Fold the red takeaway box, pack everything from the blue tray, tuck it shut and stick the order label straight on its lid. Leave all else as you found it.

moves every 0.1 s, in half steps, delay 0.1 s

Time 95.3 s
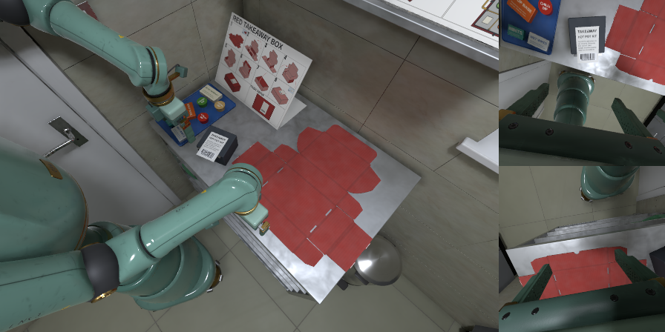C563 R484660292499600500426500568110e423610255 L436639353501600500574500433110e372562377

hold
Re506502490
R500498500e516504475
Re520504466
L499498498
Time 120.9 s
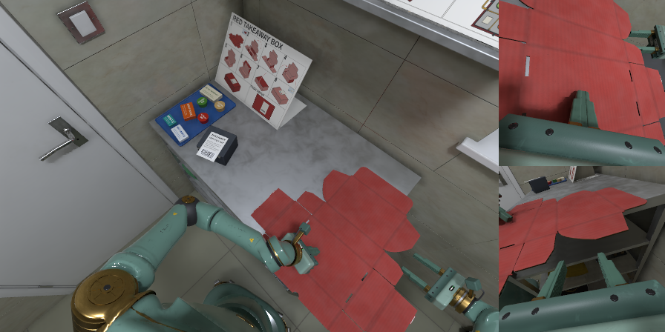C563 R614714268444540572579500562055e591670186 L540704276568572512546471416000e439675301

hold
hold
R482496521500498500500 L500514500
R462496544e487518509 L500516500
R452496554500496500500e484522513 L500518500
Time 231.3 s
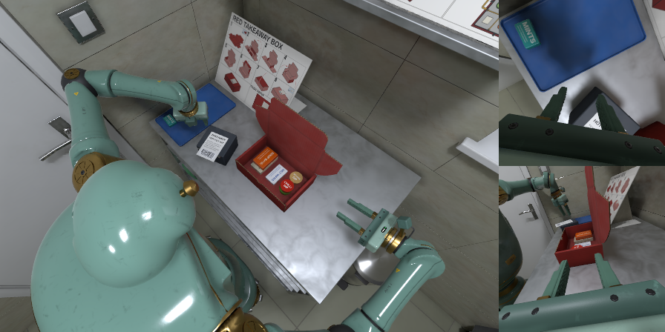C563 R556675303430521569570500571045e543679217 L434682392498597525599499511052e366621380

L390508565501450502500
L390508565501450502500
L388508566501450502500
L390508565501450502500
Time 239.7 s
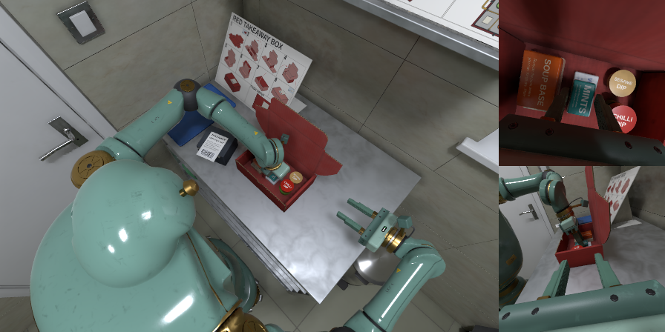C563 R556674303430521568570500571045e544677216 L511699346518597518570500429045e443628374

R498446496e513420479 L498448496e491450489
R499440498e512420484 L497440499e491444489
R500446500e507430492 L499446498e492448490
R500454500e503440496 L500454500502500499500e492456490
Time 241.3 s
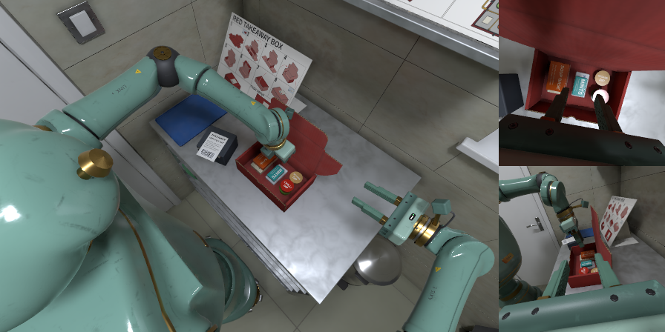C563 R556643303430521568570500571045e546632211 L511668346518597518570500429045e439597367

hold
R490496519501500502500e495510516 L476474518498520496500
R485496538e489520534 L453452540497540495500
R480494550504502503500e487526542 L440440553496550493500
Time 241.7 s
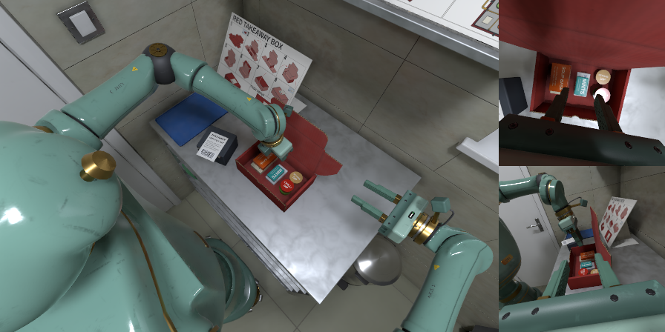C563 R555643305430520569570500572045e546633212 L508665348521596516563499423045e436597369

R479492548e486524540 L440442553494550494500
R482494546504502503500 L443440550494550494500
R484494545 L446442548494552494500
R482494546503502501500 L452450554496556493500
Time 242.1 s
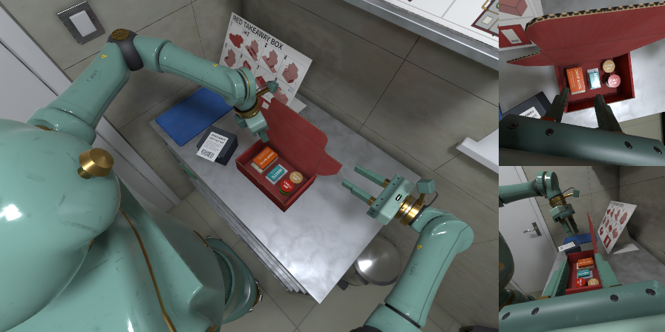C563 R552642314430518570571499571045e543637221 L498654357529596506536495407045e415594379

R480494547505502502500 L463462562500560491500
R480496546 L479476564501562490500
R480496546503502501500 L492490564503562489500
R478496542503502501500 L499496564503562489500
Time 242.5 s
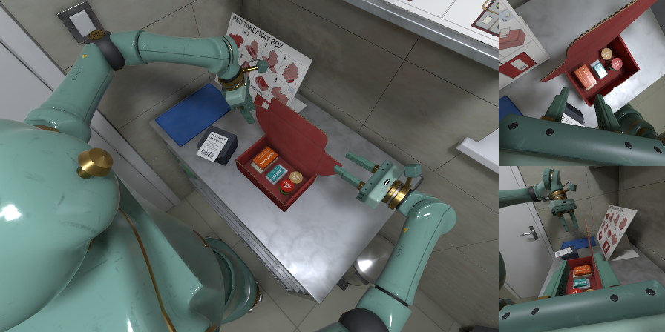C563 R547641325431515571571498570045e542638228 L490646371534593490489494401045e400596382

R472496541 L499496564505562488500
R467498539 L499498564505562488500
R465498535 L499504560505560488500
R465500535 L506520544504550491500
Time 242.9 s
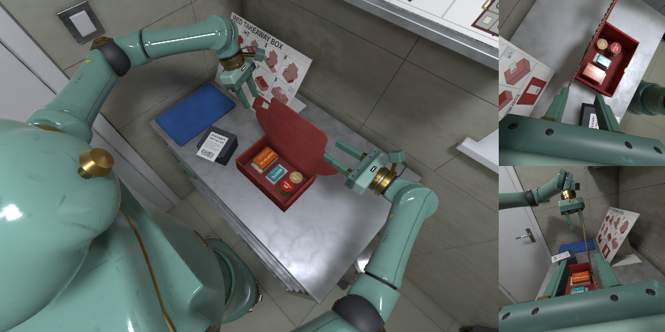C563 R541640334431514571571498570045e540639234 L489646385534591477447499415045e400600381

R467500532 L514540522503536494500
R479498521 L517550502503518496500
L519552489
R499498498 L518550483
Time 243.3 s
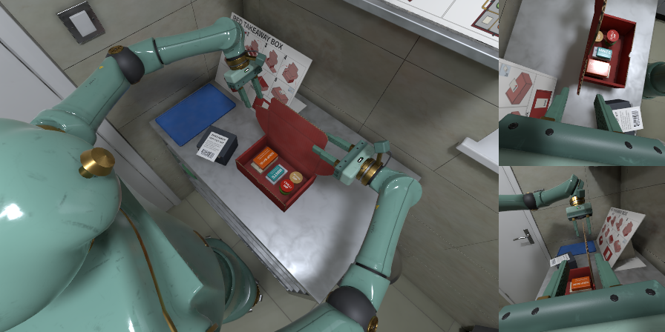C563 R536641340431514571571498570045e538640238 L491653389532590471429502429045e407606380

L517548481
L510530490
hold
hold
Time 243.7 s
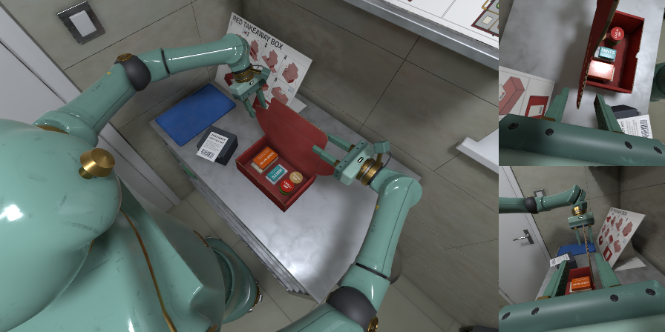C563 R536641340431514571572498570045e538640238 L495662387532590471430503429045e409611379

L499498498
hold
hold
R500498500500500500460 L499498498500500500460
R499498498500500500460 L499498498500500500460
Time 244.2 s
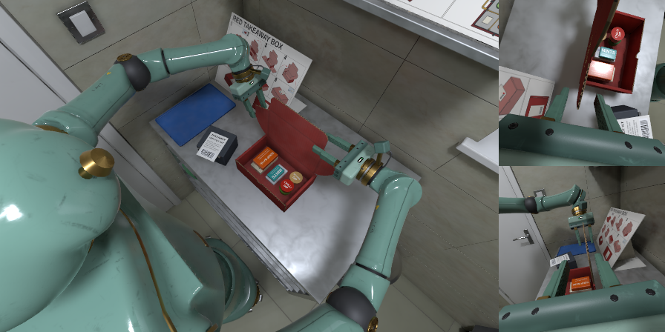C563 R536640339431514571572498570045e538640238 L495662387532590472430503429045e409611378

R499498498500500500466 L499498498500500500467
hold
R497500499
hold
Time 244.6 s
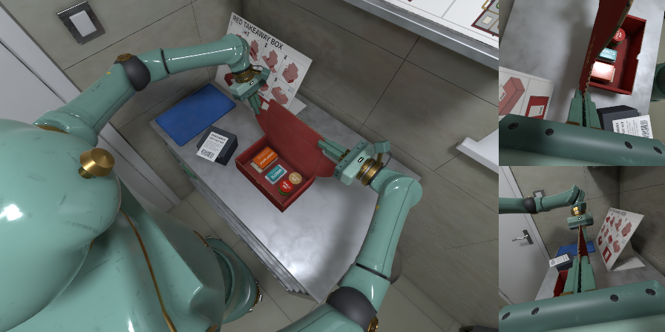C563 R536640340432514572572498569002e538640238 L495662386532590472430503429003e409611379

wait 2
R488502491519498480500 L495500496500490500500
R480504481539498458500 L492500493502480499500
R476508477549496448500 L490500490501476497500
R477512479551496447500 L491500491499476498500
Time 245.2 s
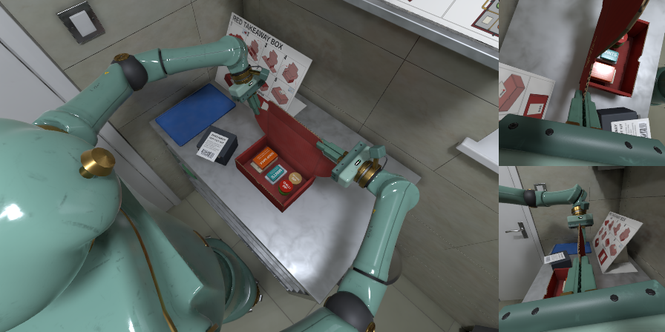C563 R535640339434514573572485568002e536644235 L495662386534590474433504426002e406611379

R480516481552496449500e460546486 L492500490500476500500
R480518481551496447500e456546490 L492500490500476500500e475490505
R481522483549496448500 L492502490500476500500
R483524486551496447500 L493500492500476500500
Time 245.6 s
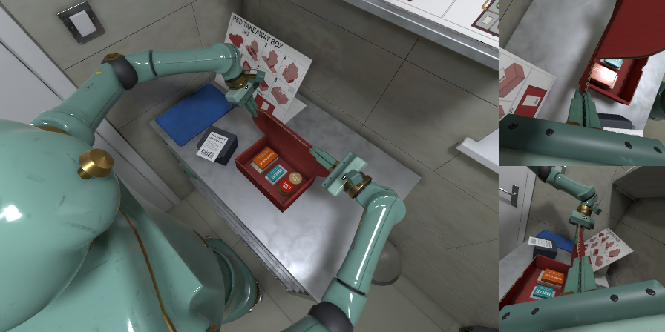C563 R530643334439510578554433551002e529653230 L493662384541589482448507415003e400610380

R486526487551496447500 L492500490497474499500
R487526489549496448500 L492502490497474499500
R491528491548498446500 L494502489499474498500
R492530493548498446500 L494502489500476500500
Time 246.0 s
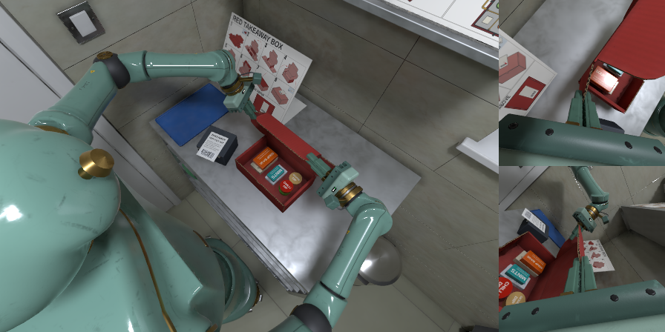C563 R528647332441504581523405521002e520660229 L491662381546588489463508407003e395610380

R495530496549498448500e463516520 L495502491498476501500
R499530498549498448500e467512527 L495502491497476499500
R501528502548498446500e475506530 L495502491499476498500
R502528504548500446500e482500530 L496502489499476498500
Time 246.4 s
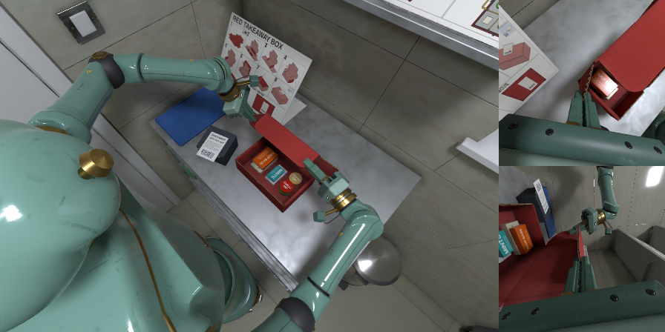C563 R527653331441496581486402485002e512663233 L491663379549587497480509402003e392610380

R506526506549500448500e488496532 L496502489497476499500
R506522506544500455500 L497502490497476499500
R500508500510500490500
R493492495473502526500
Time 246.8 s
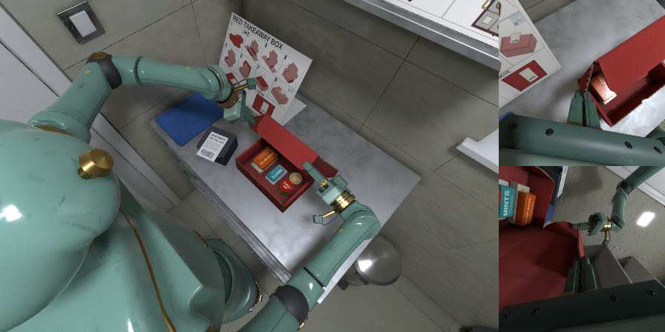C563 R528657332438491578454423455002e510663239 L490663377551586506497509400003e391610380

R491482491454500546500 L499500498499498503500
R491480491453500551500
R493478492451498552500e517498472
R494478494454498548500
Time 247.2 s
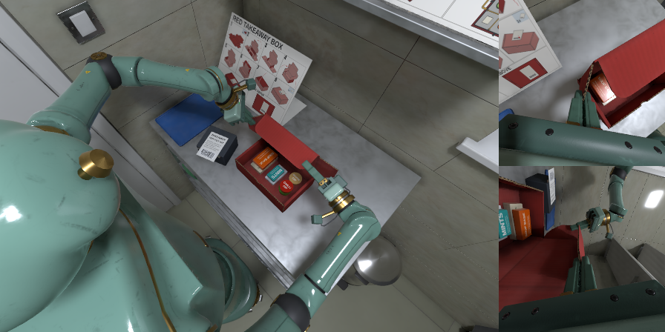C563 R527654331441496580476406477002e511664233 L490663377551586507499509400002e391610380

R496486497470498533500
hold
hold
R499502498
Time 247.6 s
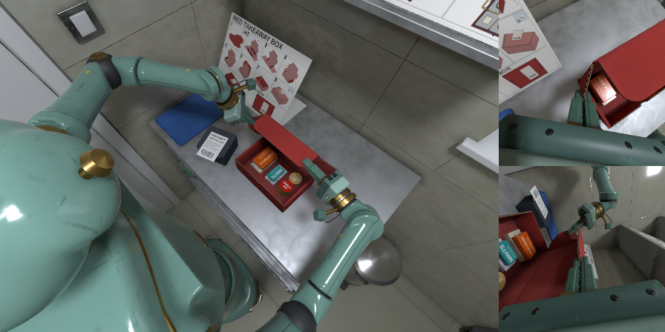C563 R526651330441499581499400498002e513663231 L490663377551586507499509400002e391610380

R500500500500500500500
hold
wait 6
R500500500500500500540
R500500500500500500540
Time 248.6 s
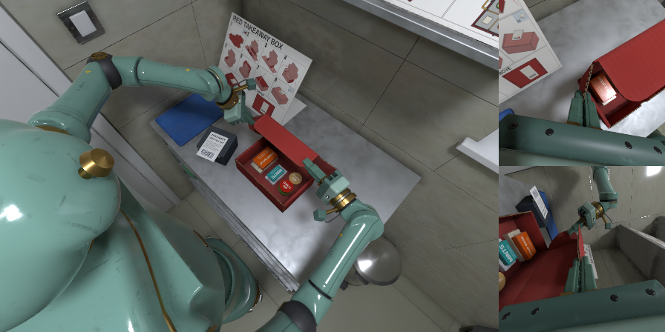C563 R526651330441499581499400498007e513663231 L490663377551586507499509400002e391610380

R499498498500500500523
hold
hold
R507500487498500501500
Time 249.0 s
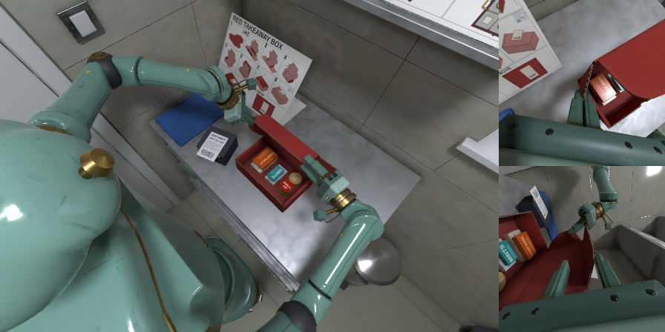C563 R526651330441499581499400498046e513663231 L490663377551586507499509400002e391610380

R518500470495500503500
R528498455495500503500
R532496450496496497500
R528494459501488481500
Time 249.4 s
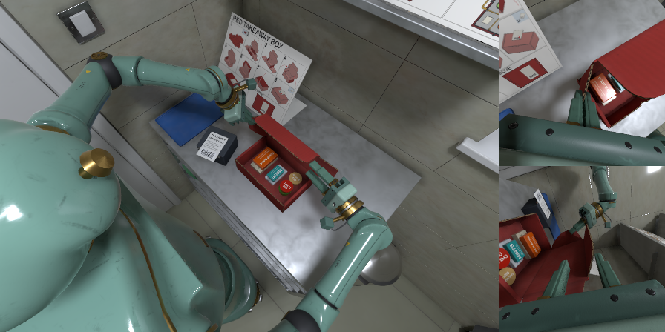C563 R530651324441501581500400502046e516663226 L490663377551586507499509400002e391610380

R525494470506476462500
R521494484510466449500
R518494492512464443500
R514494497511464441500
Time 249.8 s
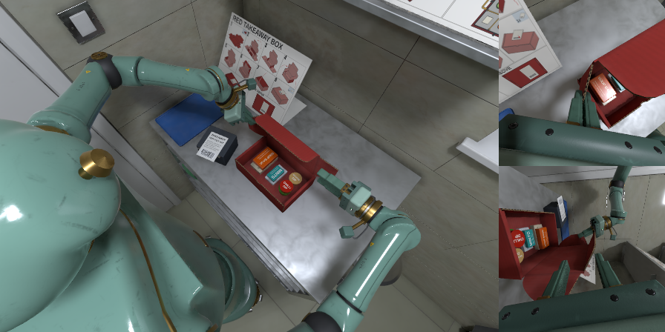C563 R535650318430515570472404494046e526656226 L490663377551586507499509400002e391610380

R514496497511464441500e540452540
R515496498513464440500
R516496500512464443500
R519496501512466443500
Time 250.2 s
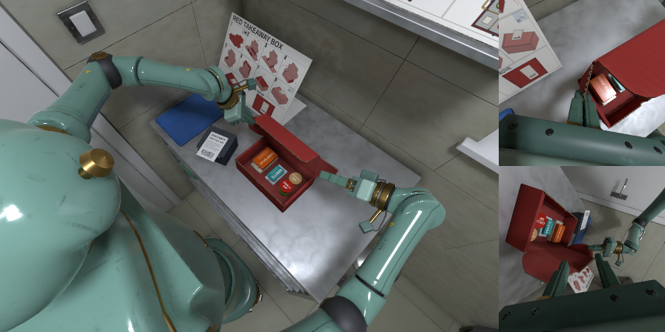C563 R538649318425537555443421476046e535646233 L490663377551586507499509400002e391610380

R521496500511466441500
R521496500511466441500
R522494502512464443500
R523494504512464443500e504480528
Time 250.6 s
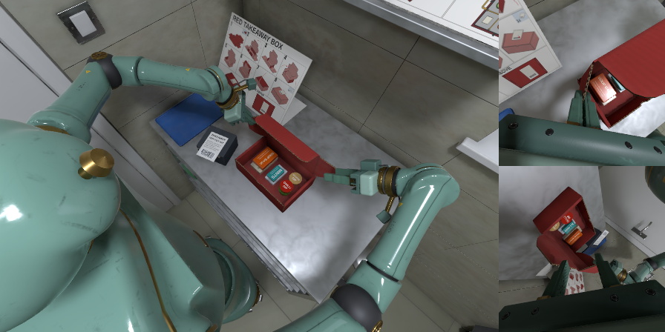C563 R543649318436565540425457450046e539638239 L490663377551586507499509400002e391610380

R523496504512466443500e501486522
R523496505512466443500e505486509
R523500505511466441500
R518510508510468449500e495504507
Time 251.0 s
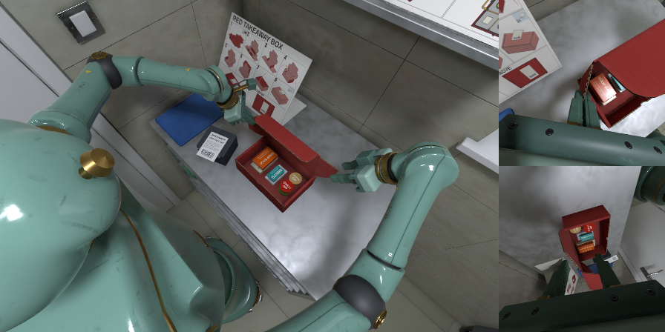C563 R548648319458584534430493429046e540634243 L490663377551586507499509400002e391610380

R510526515509474458500e487516505
R502540520507484471500
R491548521
R486552519501498497500
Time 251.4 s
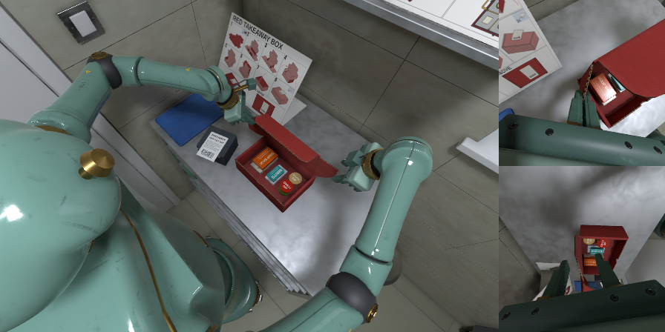C563 R550653322475591533443514419046e538636245 L490663377551586507499509400002e391610380

R485554518
R489540513
hold
R498502501
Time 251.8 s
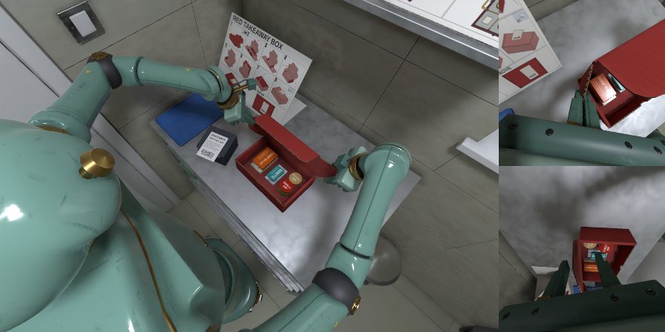C563 R547663326476591533444515418046e533642247 L490663377551586507499509400002e391610380

hold
R500500500500500500460
R500498500500500500460
R500498500500500500475
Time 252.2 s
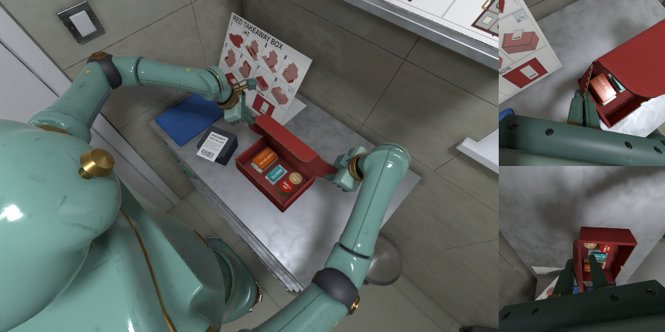C563 R547664326476591534444515418010e532642247 L490663377551586507499509400002e391610380

hold
R499502498
hold
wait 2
R492502490505524502500 L495502496501492497500
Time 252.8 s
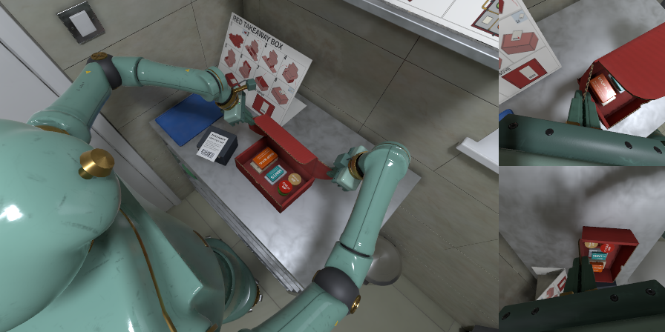C563 R547664326475591533444514419002e533642248 L490663377551586507498509400003e391610380

R486504483508550502500e478548455 L494504489502484495500
R479506479512562505500e468556451 L495504487502478495500
R478506480510564506500e469550456 L498502488498476496500
R478506485508562507500e468542463 L499502489496476497500
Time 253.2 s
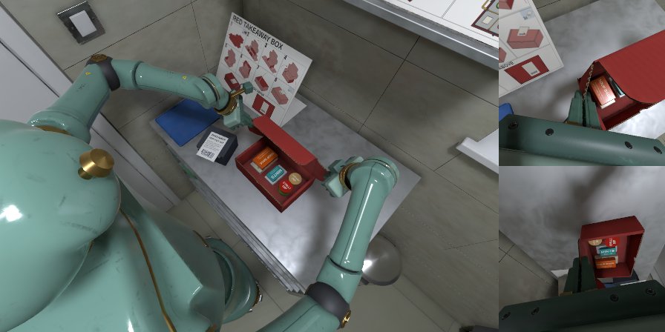C563 R544664323487588545419517443002e529649241 L489664375554583514510510401003e390611380

R477506488508562507500e464538472 L500502488496476497500
R474506489508562507500e457536480 L500502488496476497500
R473506492508562507500e453534489 L500502488496476497500
R473506497508562507500e450532500 L500502488496476497500
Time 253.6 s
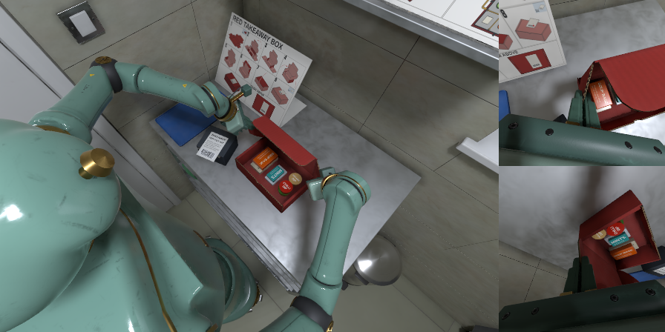C563 R540665321503585552403515480002e521657235 L490664373553582521525508404003e391613380

R472506499508562507500e446530509 L501502490496478497500
R472506504508562507500 L501502490496478497500
R473506506509562509500 L501502490496476497500
R475506509509562509500 L503502489496476497500
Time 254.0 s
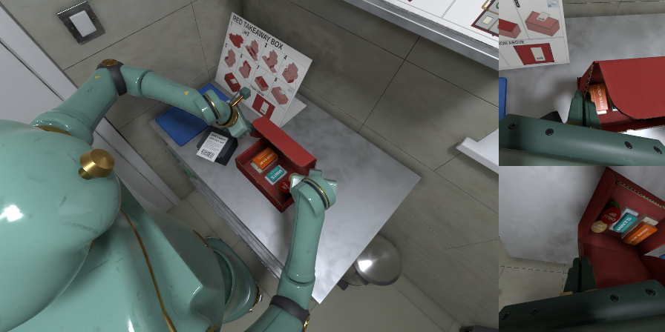C563 R533666321525582552405509531002e510664236 L490664371551581529543505410002e395615379

R476506511509562509500 L503502489496474497500
R476506515509568509500 L509502484494456494500
R476506515513568507500 L512504477494442489500
R480510504513544499500 L506508478501458486500
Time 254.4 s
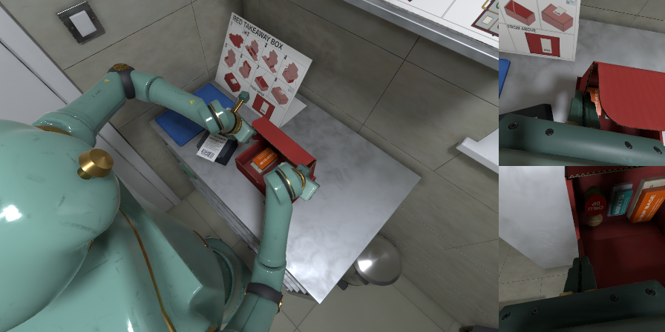C563 R528666324543580542430500572002e496666244 L491665368545580540566500425003e401617378

R484516493515516490500 L496514484509484484500
R486520483517500481500e530516431 L485520485517500481500
R485524481518496479500e539512421 L481522486521504479500
R485526481519496476500e538508420 L481526486522504478500
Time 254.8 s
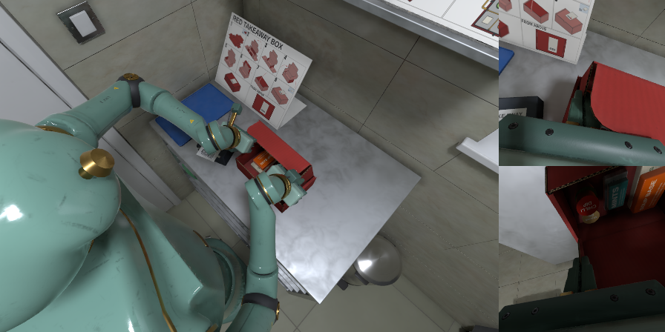C563 R525669323555569546439496579002e493669238 L490668364551569552574496433002e404624376

R486528483520496475500e533502427 L482528487522502478500
R487528484520496475500e529498433 L482528487522502478500
R488528486520498475500e524496444 L483530489523502480500
R491528487519498476500 L486530492522502478500
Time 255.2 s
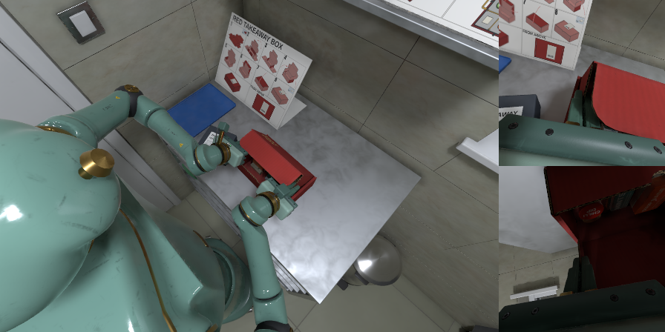C563 R522675320565551557436496577002e501669223 L487673362562550560571496430002e398631373

R491528489520498478500 L489528492521500479500
R492526490516498480500 L490526494518500483500
R493522492514498483500 L491522496517500486500e501522486
R497514495508498489500 L495514498511500491500
